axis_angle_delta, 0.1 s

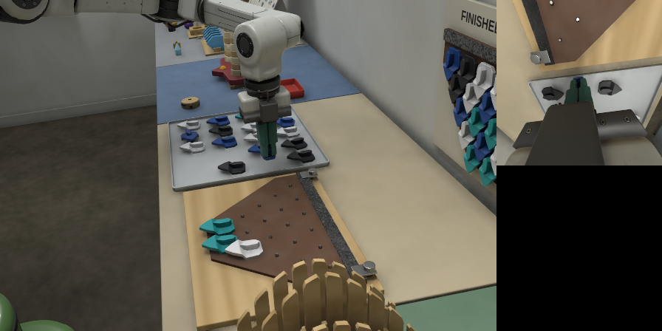R 787 -57 869, 0 0 -100, -100 -4 0, 6. Base. Camera 627 -957 1334, 11 87 -48, 98 -18 -10

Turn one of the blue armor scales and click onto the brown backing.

position: -2.1 -5.4 1.0; rotation: 0.00 0.00 1.00 21.8; gripper: 0.0
base: 0.0 0.0 0.0
